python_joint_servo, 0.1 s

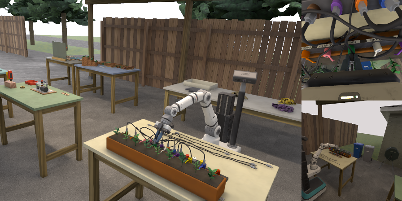R joints 8 27 77 8 37 -12, 777 -84 126, 62 -1 -78, 1 100 0, 14. Torso joints 306. Base. Camera 1868 740 816, -74 -61 -29, -65 76 6
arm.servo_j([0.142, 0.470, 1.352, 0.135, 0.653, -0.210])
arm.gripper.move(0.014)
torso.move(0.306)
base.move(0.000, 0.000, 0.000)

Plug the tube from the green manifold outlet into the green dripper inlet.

arm.servo_j([0.142, 0.466, 1.355, 0.137, 0.647, -0.212])
arm.gripper.move(0.000)
